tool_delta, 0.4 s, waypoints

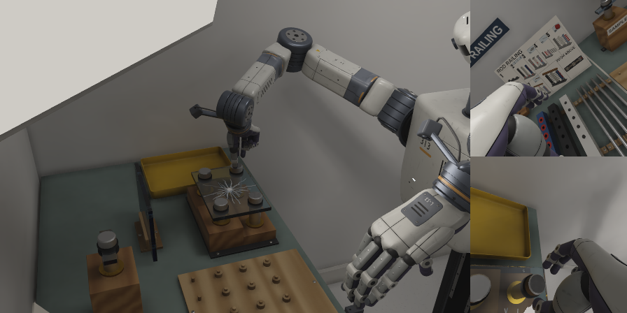R 10 649 1112, 0 100 0, 21 0 98, 45, tips 15 17 124, 24 77 125, 6 77 125, -10 40 66, -21 39 60. L 209 459 470, 0 100 0, 96 0 30, 96, tips 15 12 123, 21 -106 124, 4 -106 125, -13 -107 122, -28 -104 102. Base. Camera 1596, 0 50 87, 100 0 0

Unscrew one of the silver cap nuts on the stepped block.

R504502525500500500501t500500500i500501500m500500500r500500500l500500500 L500500500 B500500500
